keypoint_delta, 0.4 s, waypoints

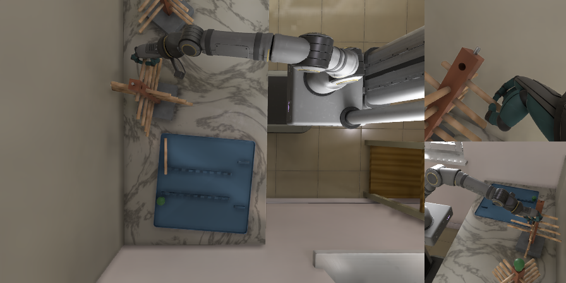R -202 811 225, -35 93 -14, -93 -32 17, 1, tips 15 29 90, 16 47 92, 5 38 53. Base. Camera 1106, 3 100 -3, 100 -3 0

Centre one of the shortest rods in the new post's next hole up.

R496500460496499501504501499t502518490i503482487m500499501 B500500499
